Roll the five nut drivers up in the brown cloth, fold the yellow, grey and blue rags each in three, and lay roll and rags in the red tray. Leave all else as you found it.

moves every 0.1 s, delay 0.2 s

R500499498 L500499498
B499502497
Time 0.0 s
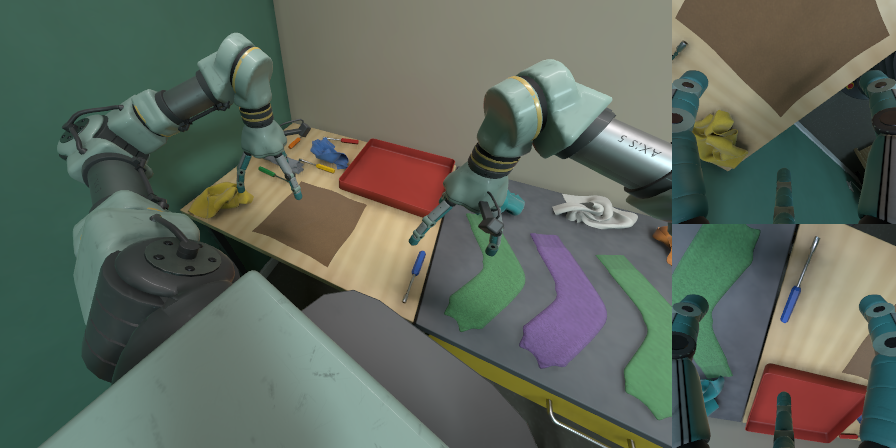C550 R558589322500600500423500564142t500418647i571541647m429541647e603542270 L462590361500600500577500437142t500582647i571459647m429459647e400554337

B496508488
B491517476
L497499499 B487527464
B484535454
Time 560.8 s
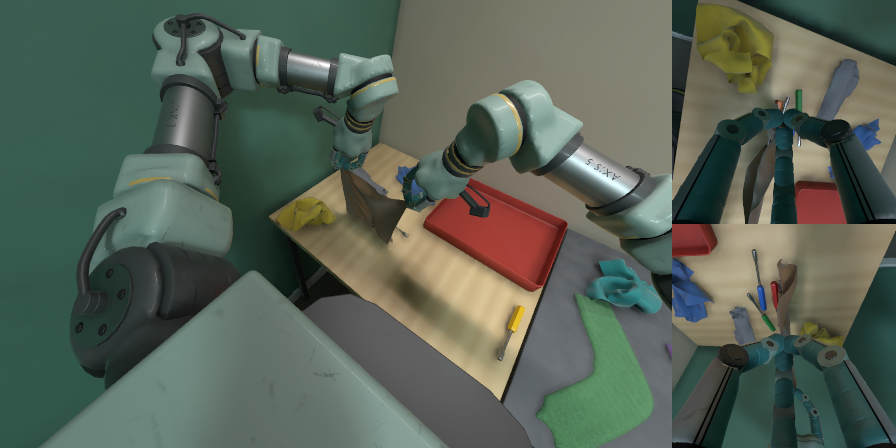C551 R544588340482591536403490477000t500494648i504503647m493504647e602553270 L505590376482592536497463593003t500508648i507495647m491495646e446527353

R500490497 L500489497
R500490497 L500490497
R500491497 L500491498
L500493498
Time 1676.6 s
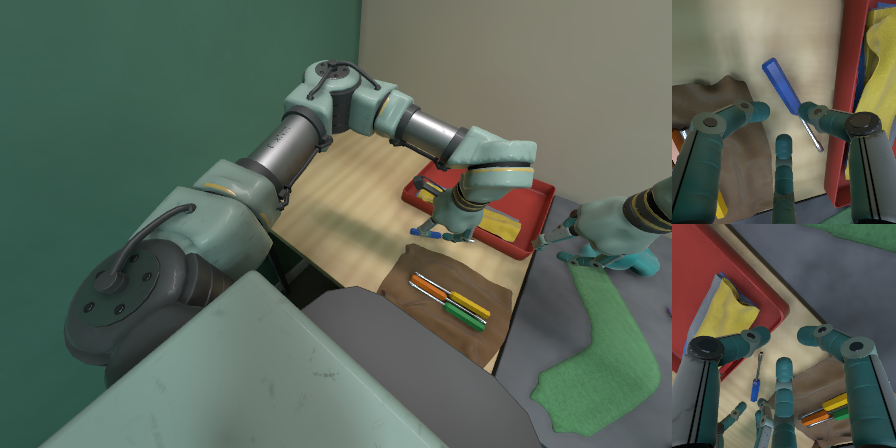C550 R607591312505595530451529418030t500476647i520511647m480512647e626537227 L557603331506596528520471594032t500524647i521488647m479488647e494536350

L499509502
L499505502
hold
hold
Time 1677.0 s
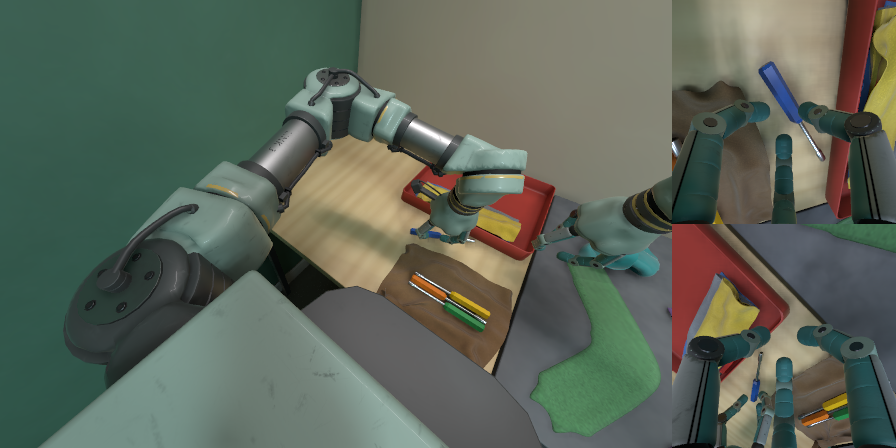C550 R611595319505595530451529418030t500476647i520511647m480512647e631541234 L562611339505596529519471594032t500524647i521488647m479488647e498543356

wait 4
L500498499
hold
hold
L499499499
hold
hold
L499501500
L499503501
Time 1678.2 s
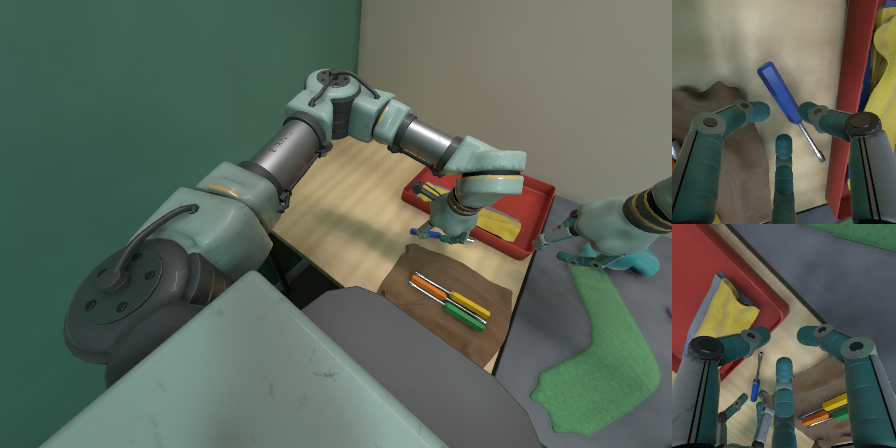C550 R611595319505595530451529418030t500476647i520511647m480512647e631541234 L562611340505596529519471594032t500524647i521488647m479488647e498543356

L498505501500501500500
L498506502
L498506502
L498507502500501500500
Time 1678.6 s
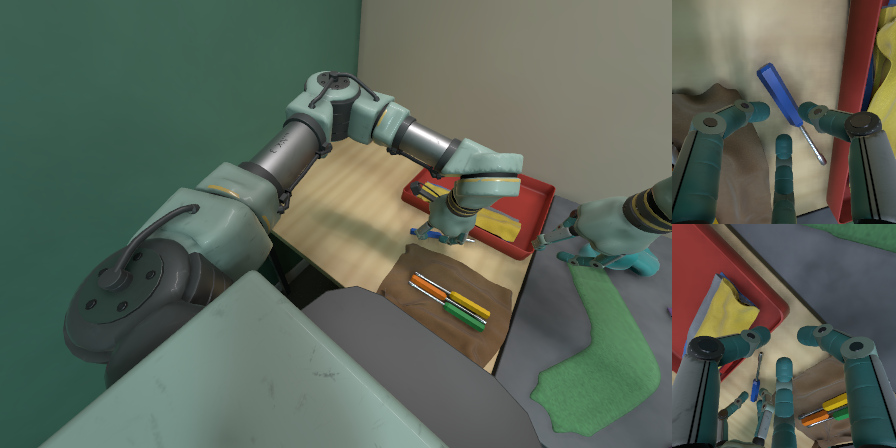C550 R611595319505595530451529418030t500476647i520511647m480512647e631541234 L562612340506596529520471594032t500524647i521488647m479488647e498544357

L499506502
L499506501
L500505501
L500504501
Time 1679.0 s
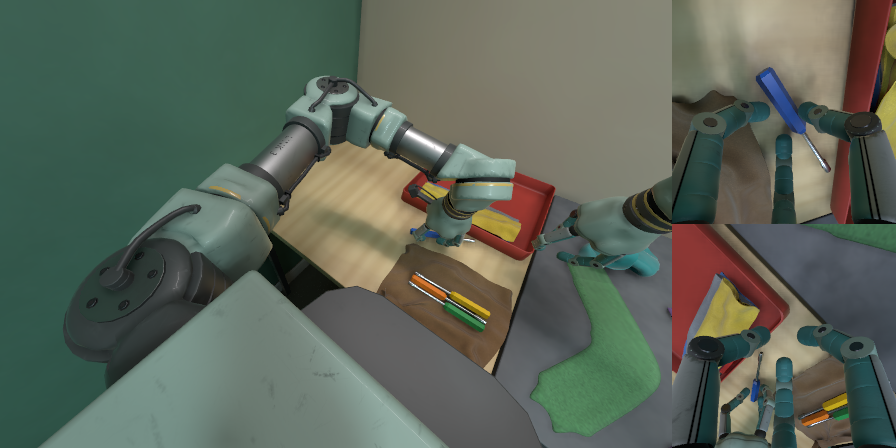C550 R611595319505595530451529418030t500476647i520511647m480512647e631541234 L562615341506596528521471593032t500524647i521488647m479488647e497546357

hold
L499500500
hold
hold
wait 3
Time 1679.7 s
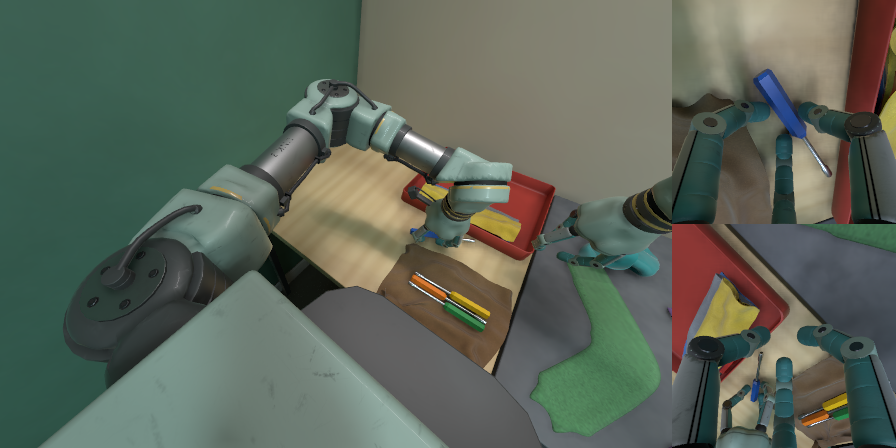C550 R611595319505595530451529418030t500476647i520511647m480512647e631541234 L562617341506596528521471593032t500524647i521488646m479488646e497547357

L499500500
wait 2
R499499500 Lt500494500i496502500m504502500
hold
Li496502500
Lt500499499i496502500m504502500
Lt500500499i496502500m504502500
Li496503500m504502500
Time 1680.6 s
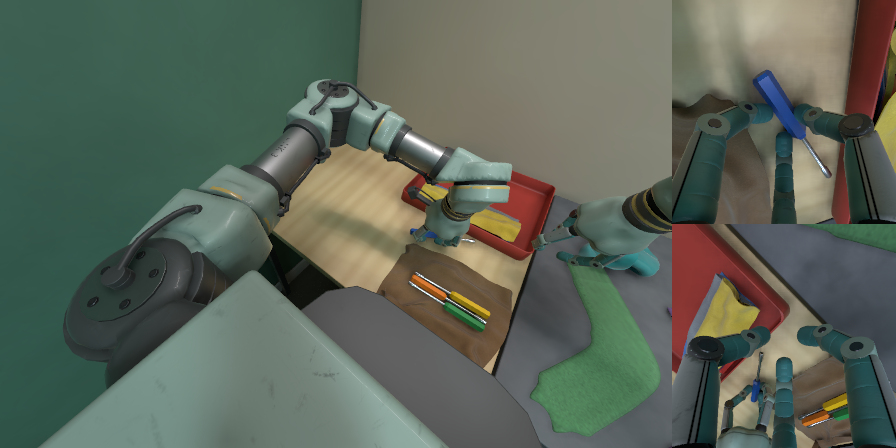C550 R611595319505595530451529418030t500476647i520511647m480512647e631541235 L562617341506596528521471593025t500520647i518490647m482490646e497547357

Li495503500m504503500
Li495503500m504503500
Lt500499500i495503500m505503500
Lt500499500i494503500m505503500
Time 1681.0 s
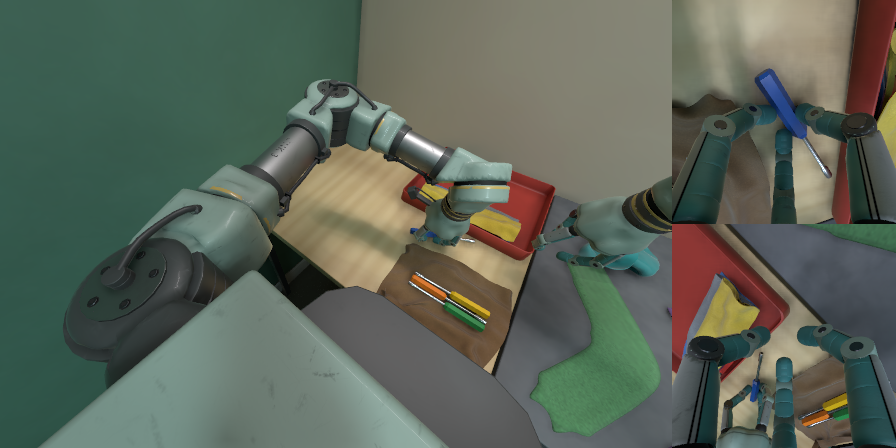C550 R611595319505595530451529418030t500476647i520511647m480512647e631541235 L562617341506596528521471593020t500521647i514492647m486492647e497547357

Li494503499m506503499
Li494504499m506504499
Li493504499m506504499
Lm505504499
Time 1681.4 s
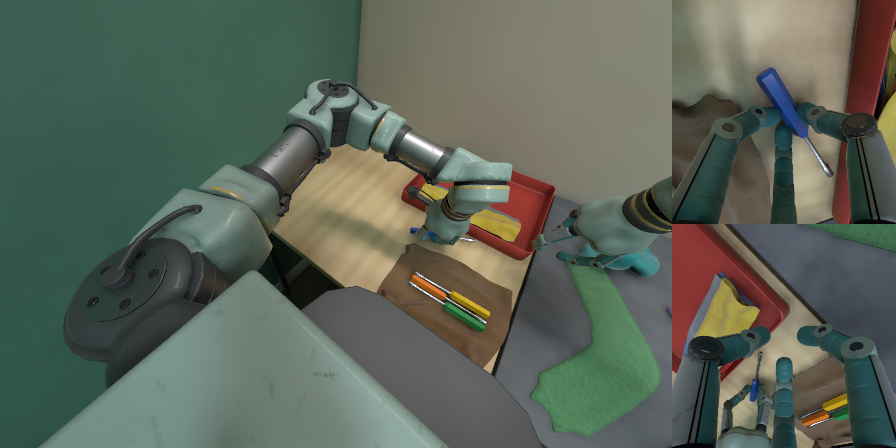C550 R611595319505595530451529418030t500476647i520511647m480512647e631541235 L562617341506596528521471593015t500523647i510494648m490494647e497547357

Lt500495498i495503497m504503497
Lt500489496i490507493m509506494
Lt500484493i485510488m515509489
Lt500484493i484510488m515510489
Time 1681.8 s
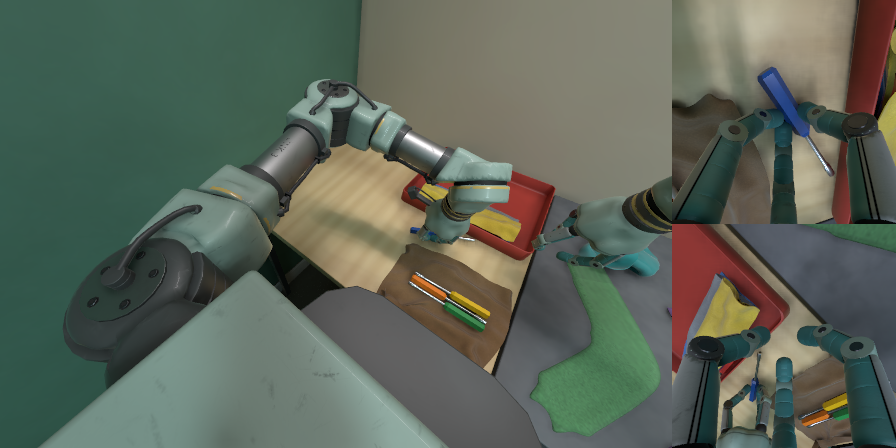C550 R611595319505595530451529418030t500476647i520511647m480512647e631541235 L562617341506596528521471593011t500523648i507495648m493495647e497547357

hold
hold
hold
hold
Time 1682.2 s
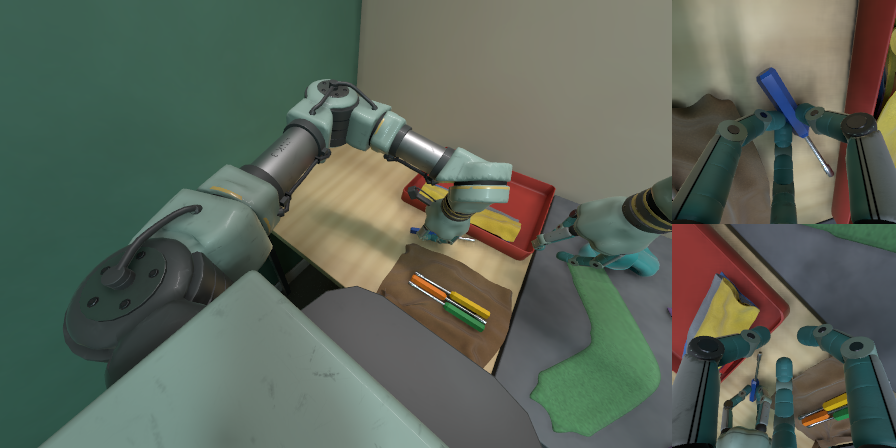C550 R611595319505595530451529418030t500476647i520511647m480512647e631541235 L562617341506596529521471593008t500521647i505496646m494496646e497547357

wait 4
L498495499
L498491498
L498486498
L497483496500501499500
L495483491500503499500
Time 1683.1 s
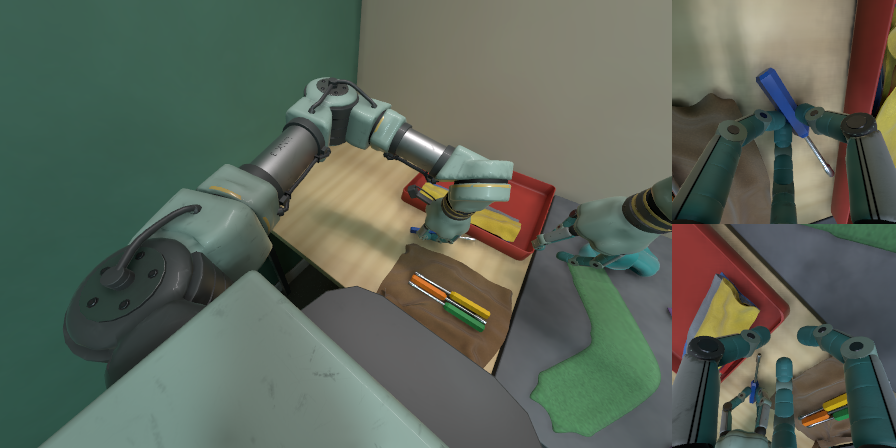C550 R611595319505595530451529418030t500476647i520511647m480512647e631541234 L561615341506596528521471593007t500521647i505496646m494496646e497546357

L493485485500505500500
L492487478500507500500
L491487474500509500500
L490488471500510500500
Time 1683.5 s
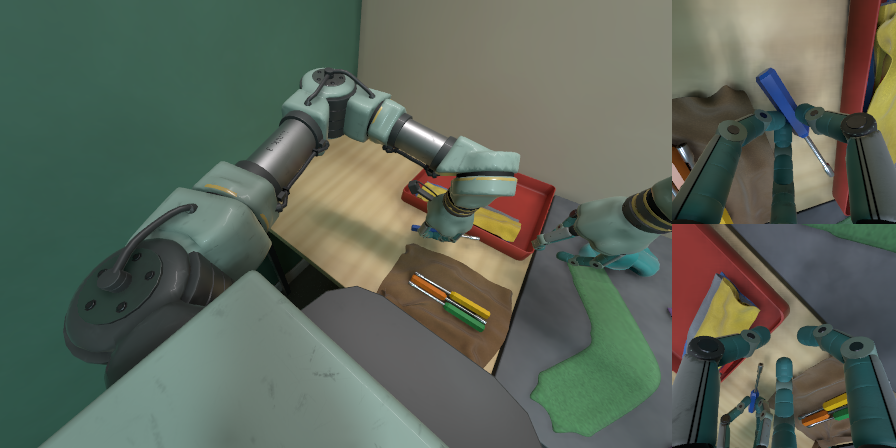C550 R607591312505595530451529418030t500476647i520511647m480512647e626537227 L556606331508596528525471592007t500521646i505496646m494496646e492539351

L489488470500511500500
L489490471500510500500
L489491472500510500500
L490495473500508500500
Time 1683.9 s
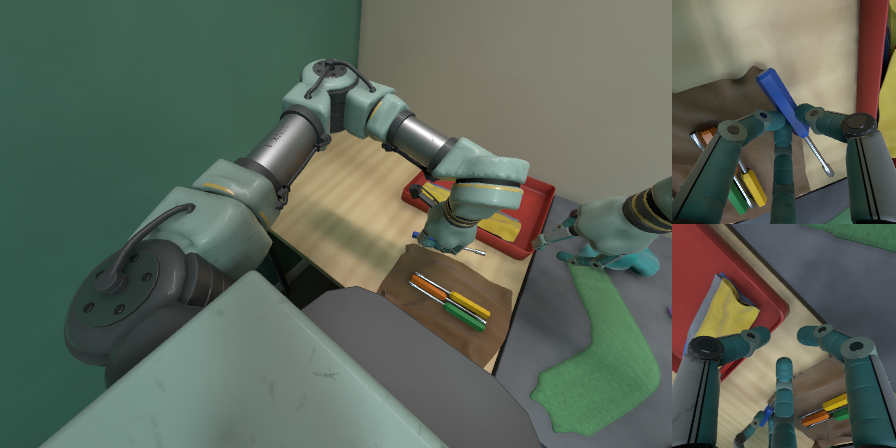C550 R611595319505595530451529418030t500476647i520511647m480512647e631541234 L557606327511596527536471589007t500521646i505496646m494496646e497540356

L490498473499507500500
L491501473499507500500
L491502474500506500500
L491502474500506500500
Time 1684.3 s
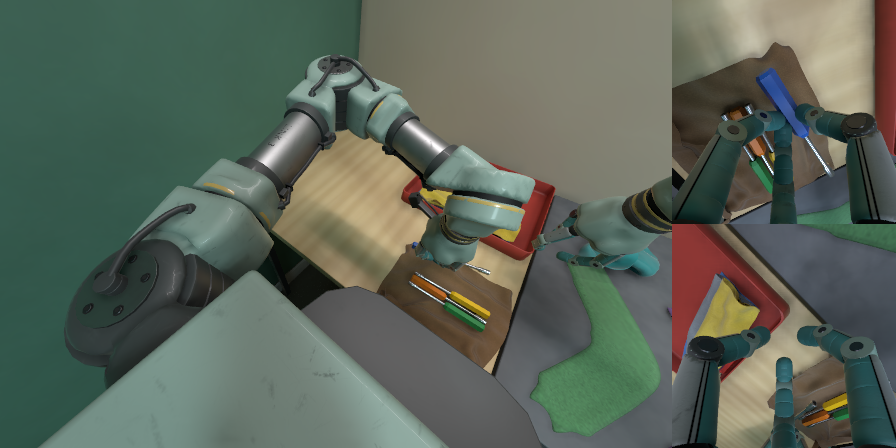C550 R611595319505595530451529418030t500476647i520511647m480512647e631541235 L554605318514596526545471585007t500521646i505496646m494496646e500538355

L490502474500506500500
L490502475499507500500
L490502475500507500500
L491503475500506500500
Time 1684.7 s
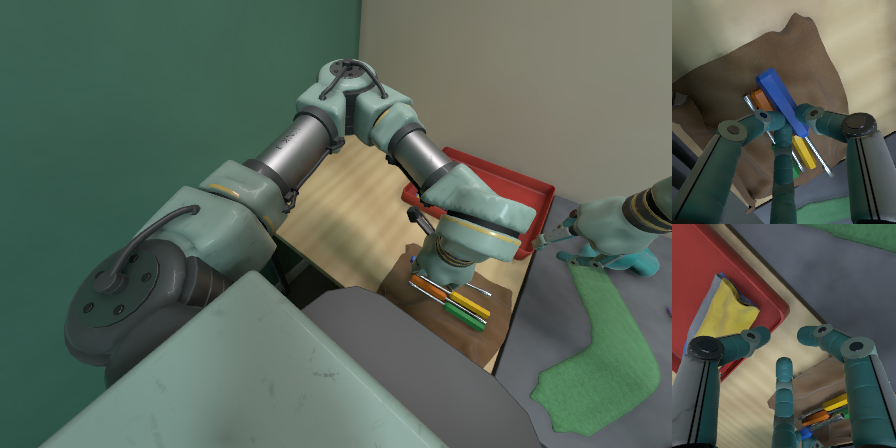C550 R611595319505595530451529418030t500476647i520511647m480512647e631541235 L551606309516596525551471581007t500521646i505496646m494496646e504539353

L491503475500506500500
L493505480
L494506486500503500500
L496509492
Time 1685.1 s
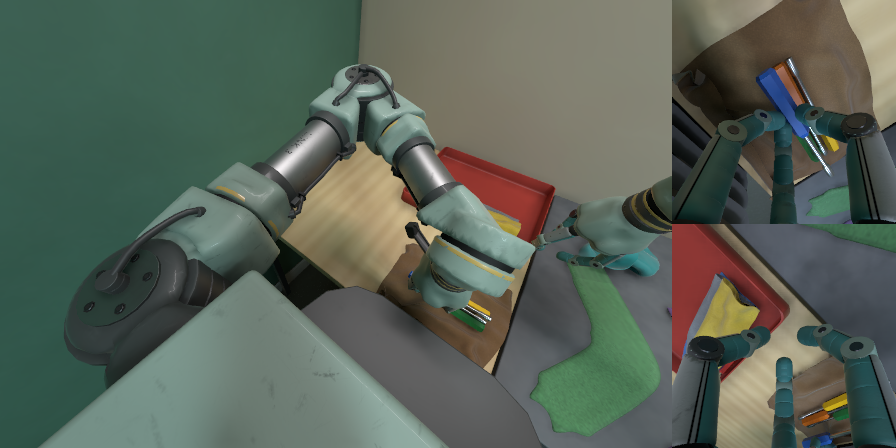C550 R611595319505595530451529418030t500476647i520511647m480512647e631541235 L548607300518596523557471576007t500521646i505496646m494496646e510540350

L497510496
L498510498
L498509499
L498507499
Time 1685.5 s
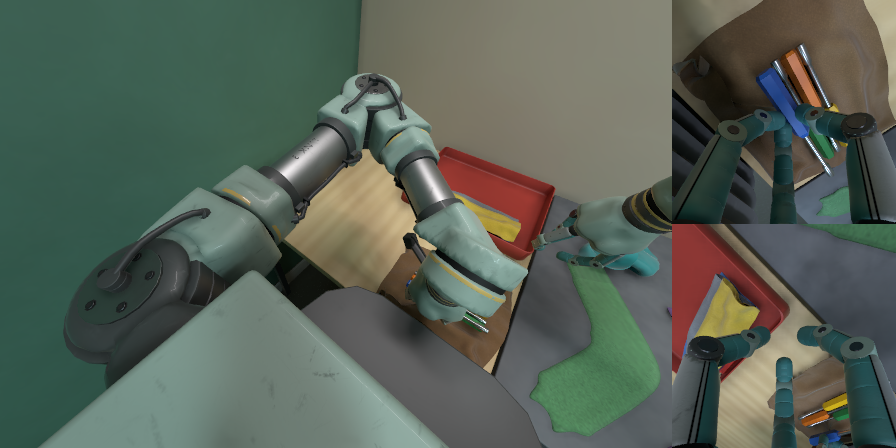C550 R611595319505595530451529418030t500476647i520511647m480512647e631541235 L547611297518596523559471575007t500521646i505496646m494496646e513542348

L498506499
L498505500
L499505500
L500504501
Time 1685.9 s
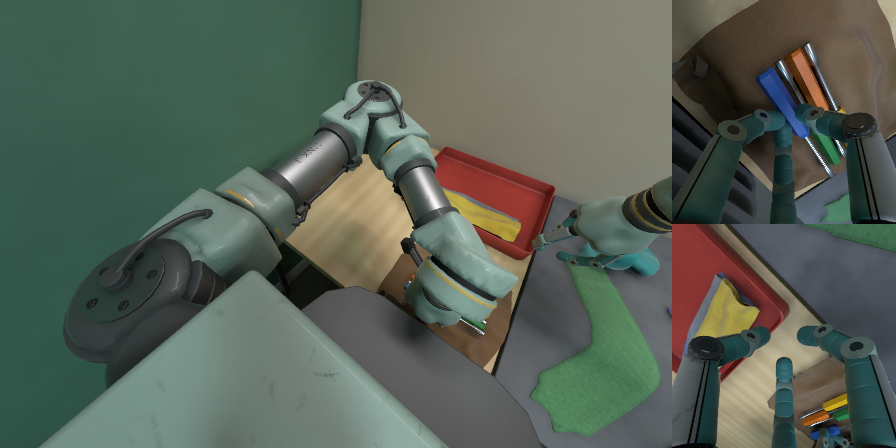C550 R611595319505595530451529418030t500476647i520511647m480512647e631541235 L547614297518596523559471575007t500521646i505496646m494496646e514545348

L500504501
L501503501
L501502502
hold
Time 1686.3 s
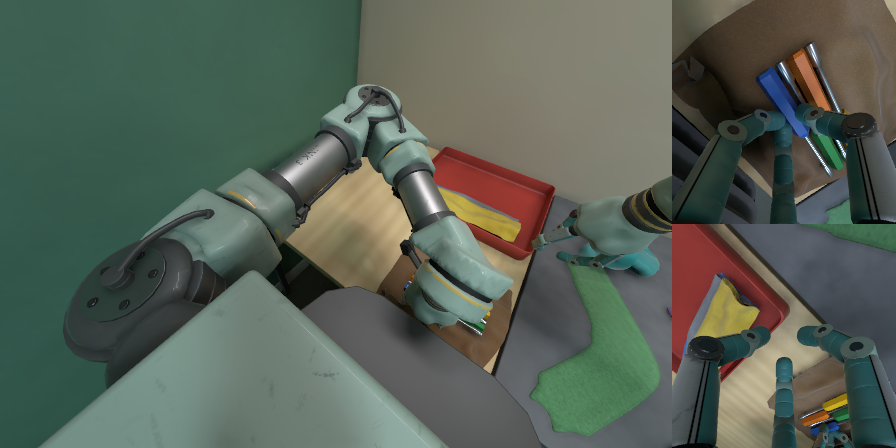C550 R611595319505595530451529418030t500476647i520511647m480512647e631541235 L547616297518596523559471575007t500521646i505496646m494496646e514546348

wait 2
Lm514509490
Lt500490496i492506493m508506493
Lt500496498i504499498m497499498
Lt500501500i512495500m488495500
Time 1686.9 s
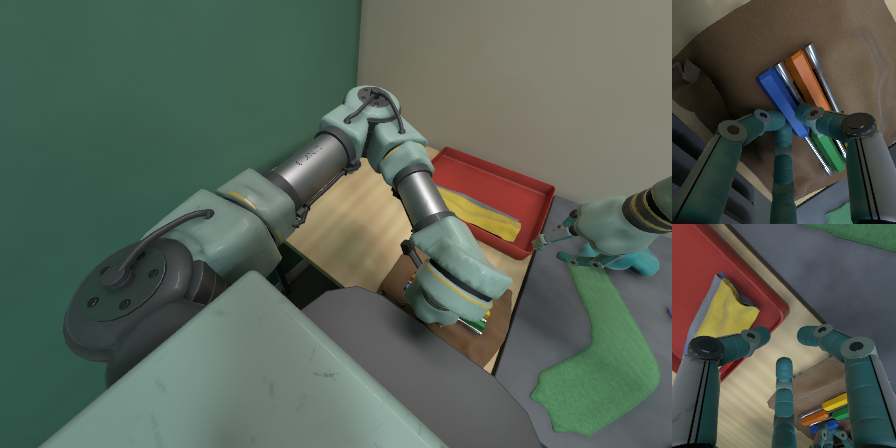C550 R611595319505595530451529418030t500476647i520511647m480512647e631541235 L547617298518596523559471575007t500521646i505495646m494496646e513547348

Li513495501m488495501
Li512495502m488495502
Li506497501m494497501
Lm498499500
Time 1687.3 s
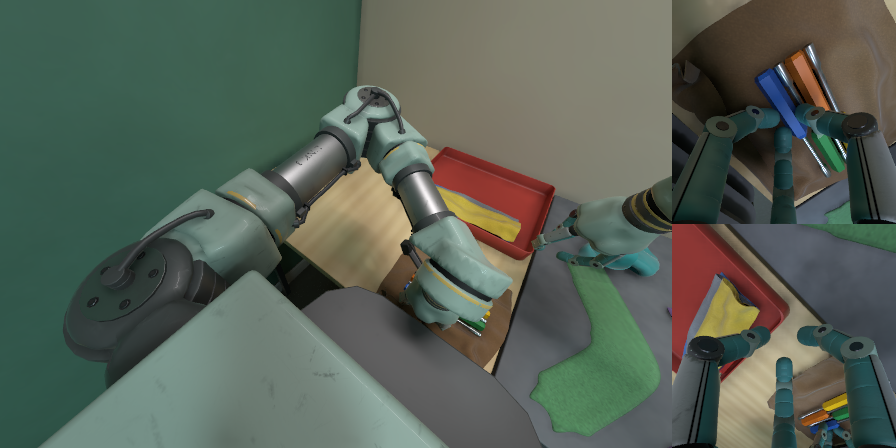C550 R611595319505595530451529418030t500476647i520511647m480512647e631541235 L547617298518596523559471575019t500521646i513492645m486492645e513547348

hold
hold
Li499500500
hold
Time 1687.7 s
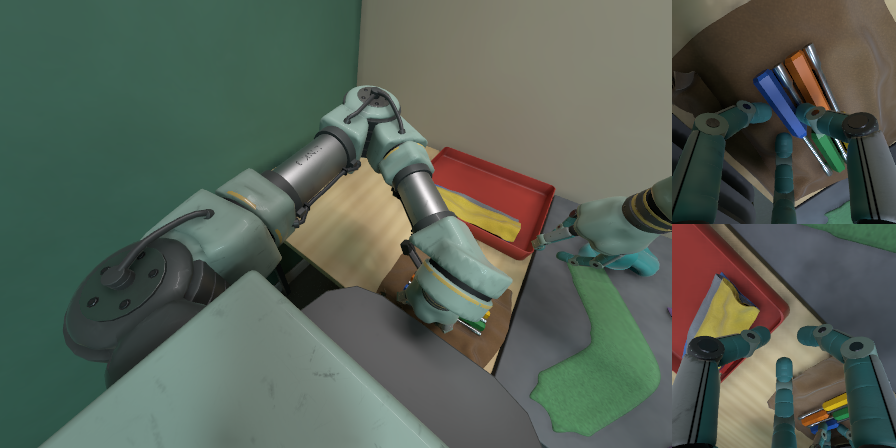C550 R611595319505595530451529418030t500476647i520511647m480512647e631541235 L547617298518596523559471575028t500522646i519489647m481489646e513547348

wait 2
Rt500492500i507504500m493504500 L499495499t500503500i503499500m497498500
Rt500485500i514508500m486508500 L498490499
Rt500486500 L498485498t500503500
L498484499e496486502
R498498500 L499484501
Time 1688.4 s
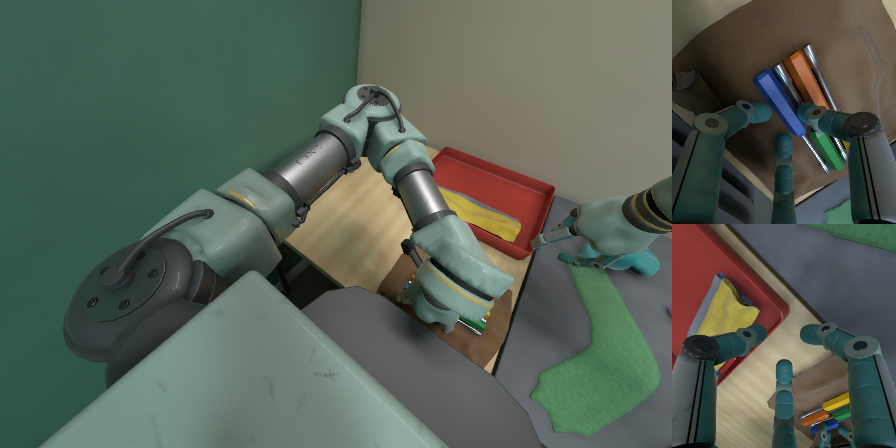C550 R611595319505595530451529418043t500470647i525514647m475515647e631541235 L547615297518596523559471575031t500524646i520488646m479488646e513546348

R498498501501500499500 L499485505
R498498503502501499500 L501485513501500499500
R498499504503502498500 L504486521502501498500
R498499505503502498500 L506486528503501497500
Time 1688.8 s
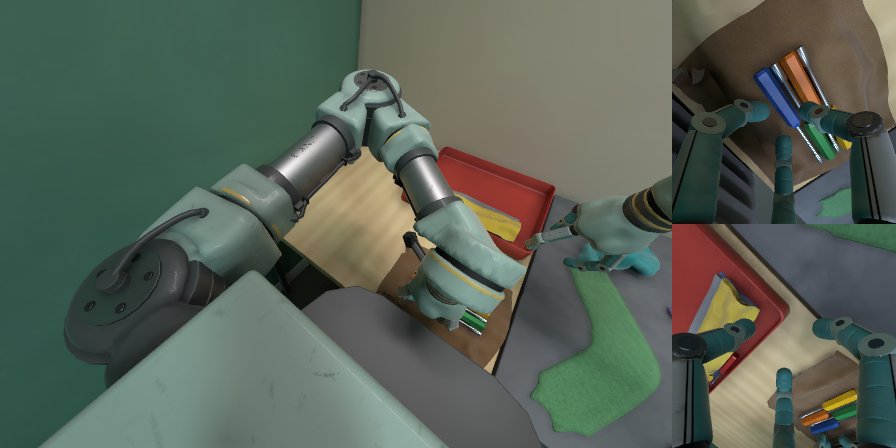C550 R611595319505595531451529418062t500461647i534519647m466520647e631541235 L547610298518596523559471575034t500525646i521488647m478487646e512541348

R497499506504502497500 L507487533504501497500
R497499506504502497500 L507487536504501497500
R497499506504502497500 L507488537504501497500
R498499506504502497500 L507488536504501497500
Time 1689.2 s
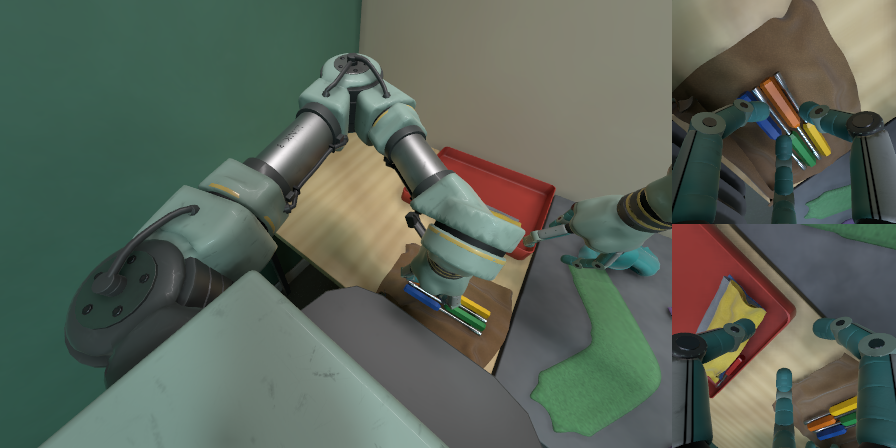C550 R611595321508594534450534420062t500461647i534519647m466520647e631542235 L549605307521594525559467574034t500525646i521488647m478487646e505536352

R498499507504503497500 L508488536504500497500
R498499507504503497500 L508487536504500497500
R497499508504503497500 L509488536504500497500
R497500509505503496500 L509490537505501496500
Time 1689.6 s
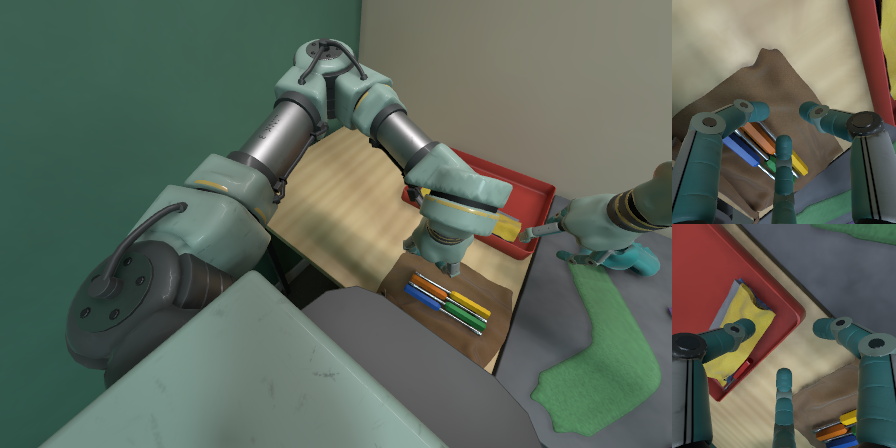C550 R606591317513591538449539424062t500461647i534519647m466520647e626538229 L548597314525592529559461571034t500525646i521488647m478487646e491529350

R496500512505503495500 L510493536506501495500
R496501514506503494500 L511496536507500494500
R496501517506504493500 L512498536508500494500
R496502518506504492500 L513499536508500493500
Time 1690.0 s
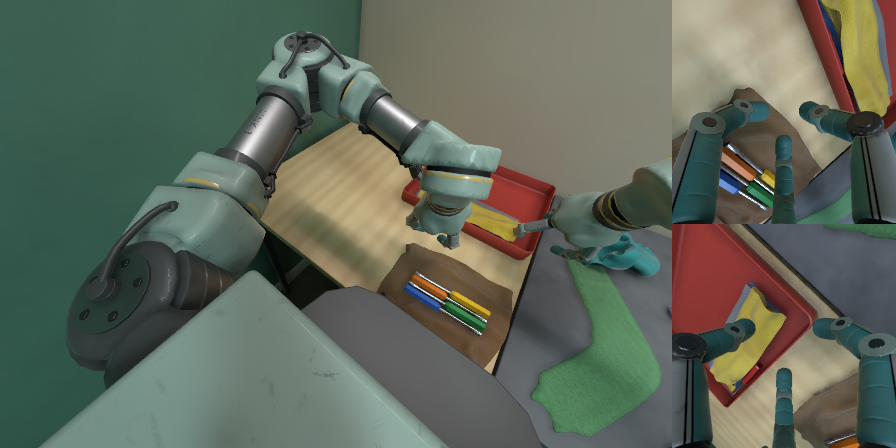C550 R606591320519588543448546428062t500461647i534519647m466520647e625539232 L552594328529589534558455568034t500525646i521488647m478487646e483528353

R496501518506504492500 L513499536508500493500
R495501518506504492500 L513499536507500493500
R495501518506504492500 L513499536508500494500
R495502518506504492500 L513499535508500494500e494507503
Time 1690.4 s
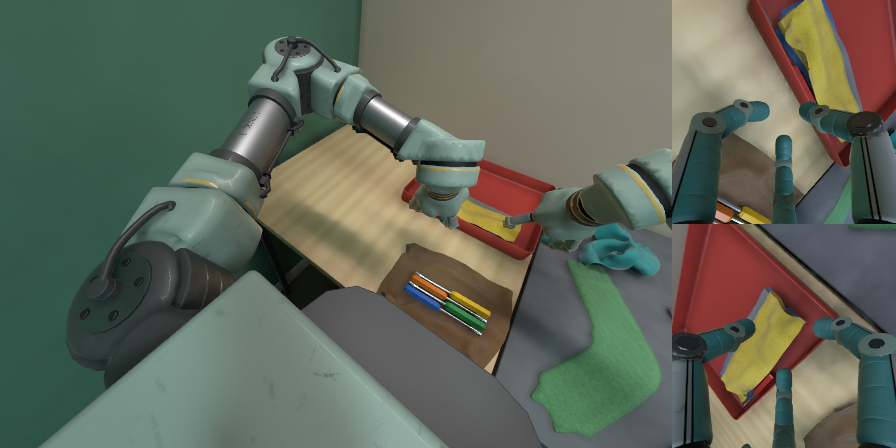C550 R605592327529583548449555434062t500461647i534519647m466520647e622540237 L557593341536583542554445564034t500525646i521488647m478487646e479530354

R496502518506504492500 L513500535508500494500
R497503517506504493500 L513500532507500494500
R498503515505503494500e489500517 L512501529505500495500
R499503513503502496500e491497513 L510502523504500496500
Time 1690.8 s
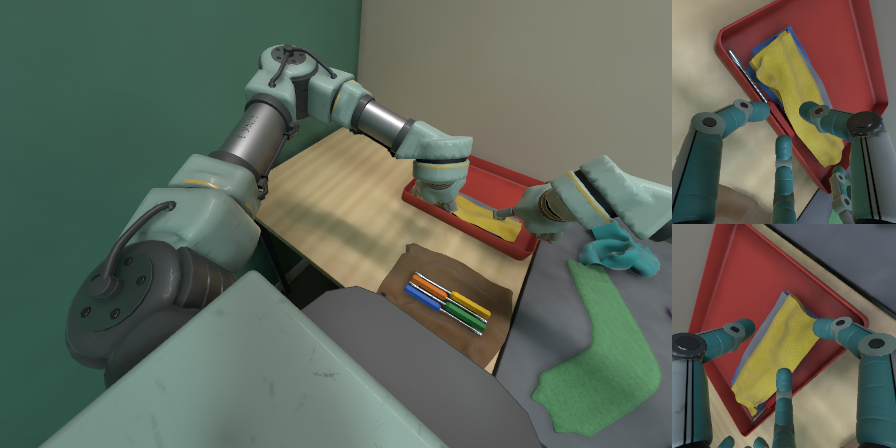C550 R604593334539576552452565441062t500461647i534519647m466520647e619540244 L563593354542576550549435558034t500525646i521488647m478487646e476532355

R500503510502501497500e492496511 L509503518
R502504509e493500510 L509504514
R503505509e495501507 L509504513
R504505509e495501507 L509505513
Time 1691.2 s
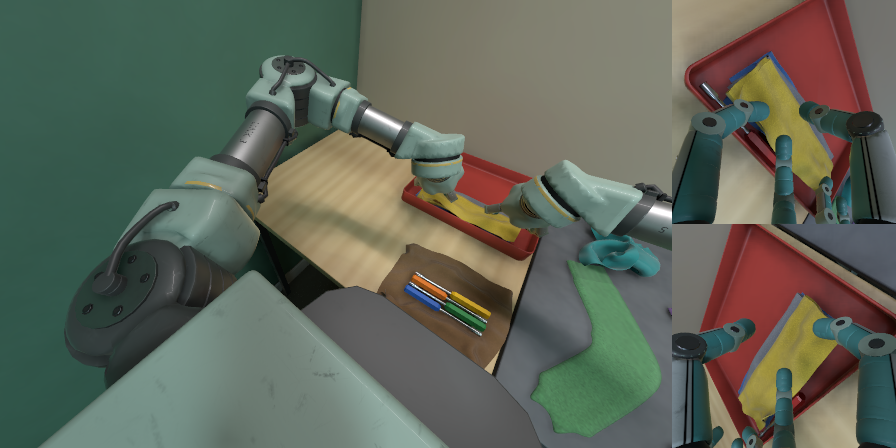C550 R604594339545571554454570445062t500461647i534519647m466520647e615539249 L567595364545571553546430555034t500525646i521488647m478487646e476536356

R504506509e495502507 L509506513
R503506509e495504507 L509506513
R503506508 L509506512
R503505507 L508505511
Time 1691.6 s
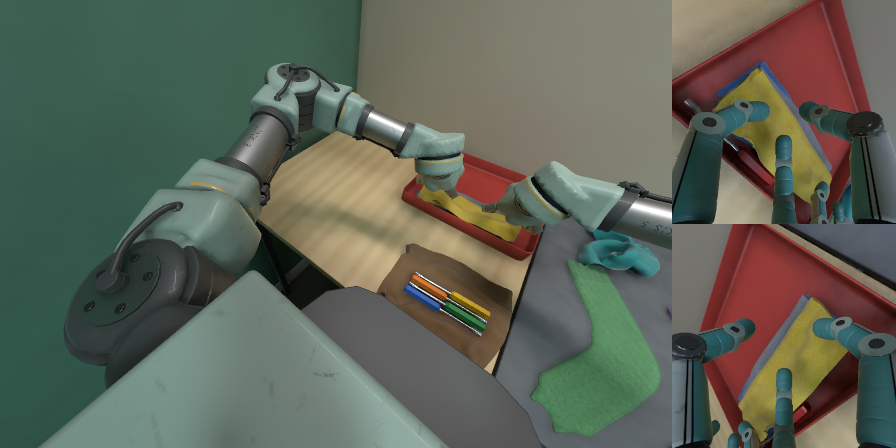C550 R605597343546571554455571446062t500461647i534519647m466520647e613539252 L570597369545571554546430555034t500525646i521488647m478487646e477539356

R503504506 L507503509
L504501505
R500500501
hold
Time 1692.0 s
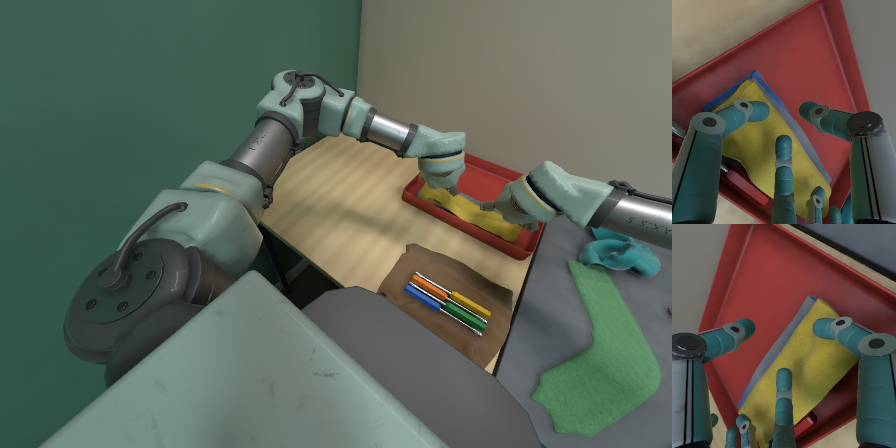C550 R606599346545571554454570446062t500461647i534519647m466520647e612540254 L573599374545571554546430555034t500525646i521488647m478487646e479541356

hold
hold
hold
R500499498 L500498498
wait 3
R500500500 L501500499t500504500i504497500m496498500
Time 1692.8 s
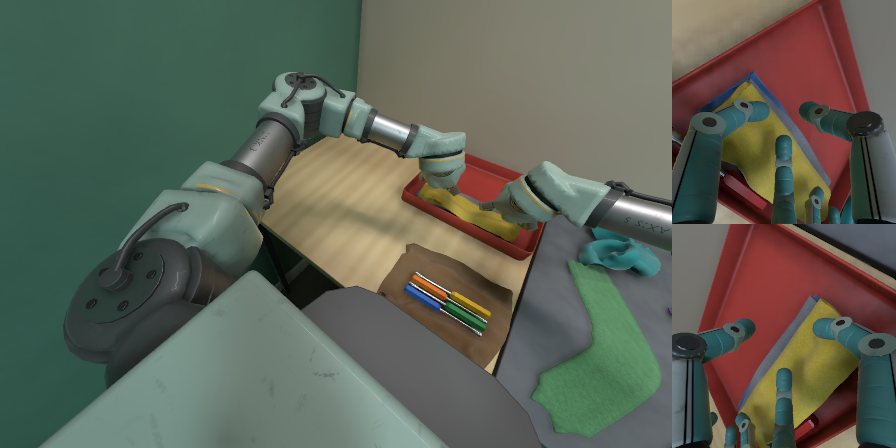C550 R606599346545571554455571446062t500461647i534519647m466520647e612541254 L574600374546571554546430555034t500525646i521488647m478487646e479542355

R500502500 L501502499t500513500i512493500m489494500
R499504501 L501504499t500513500i512493500m489494500
R498504501e497502504 L501504498
R497504501e495498506 L501504498
R498504501e495497506 L502504498
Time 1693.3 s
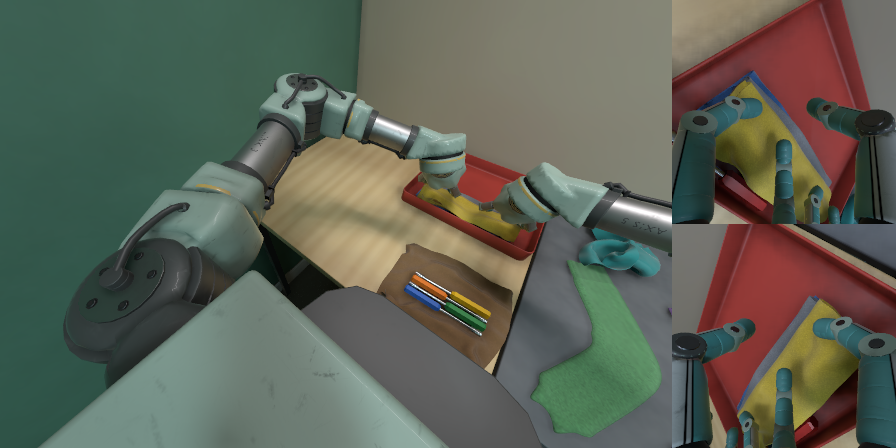C550 R607600347545571554454571446062t500461647i534519647m466520647e612542254 L574600374545571554546430555053t500535647i530483647m470483646e480542355

R498505501e496501505 L501505499
R499505501 L502505499
R499505501 L501505498
R499505500 L501505498
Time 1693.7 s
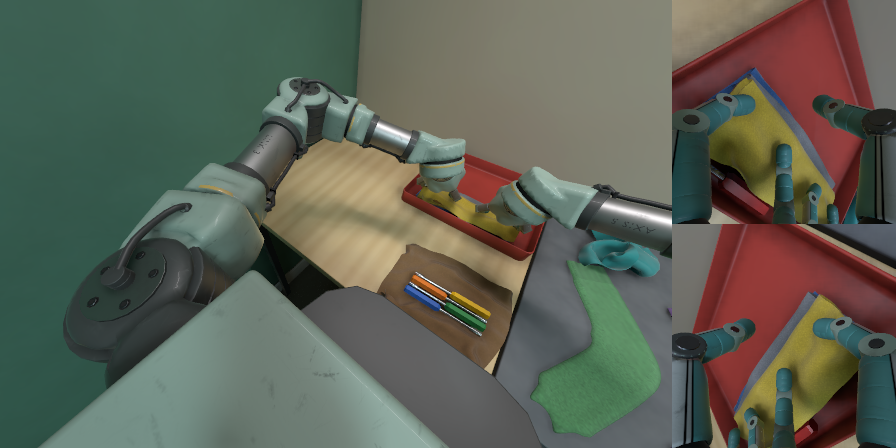C550 R606603348546571554455571446062t500461647i534519647m466520647e611541256 L575603374546571554546430554061t500539647i534480647m467481646e481544355

R499505500 L500504498
R499505499 L500504499
R499504499 L500503499
R499502499 L500502499
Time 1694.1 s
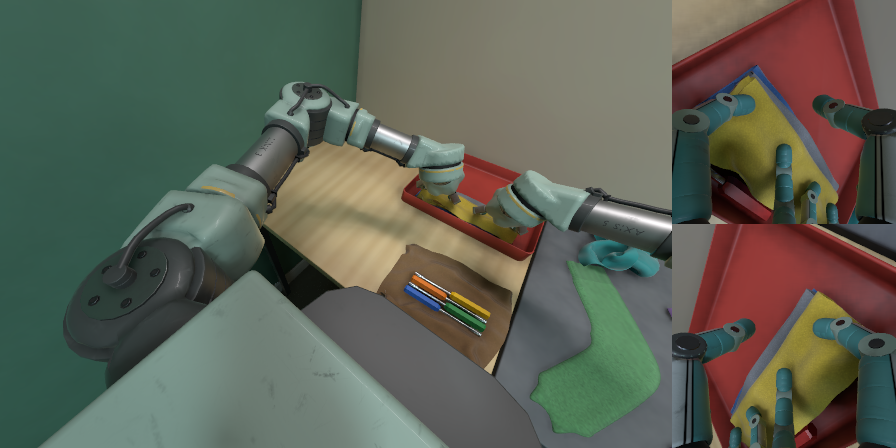C550 R606605348545571554454571446062t500461647i534519647m466520647e610543256 L575605374545571554546430555062t500539647i534480647m467481646e481546355

hold
hold
hold
R501499500 L501499500
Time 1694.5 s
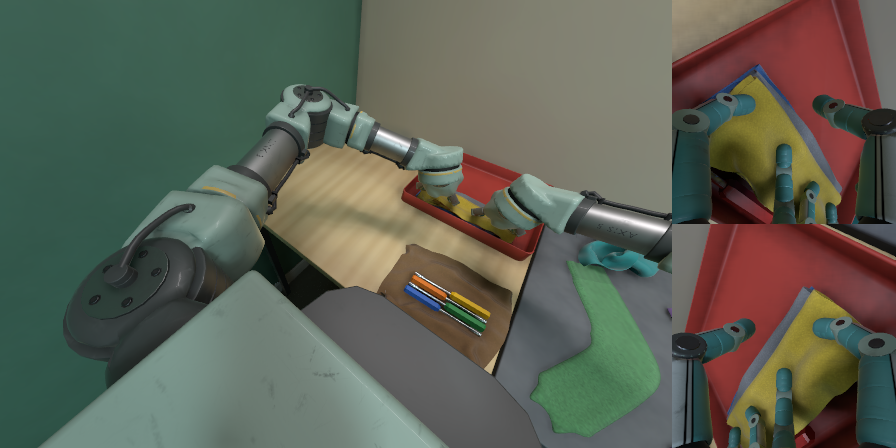C550 R605607348545571554455571446062t500461647i534519647m466520647e610544257 L575607374546571554546430554061t500539647i534481647m467481646e481547355

R502499501 L502499501
R503499502 L503499502
R503499503i499501500 L503499503
R504499503 L503499504
R504499503 L503499504
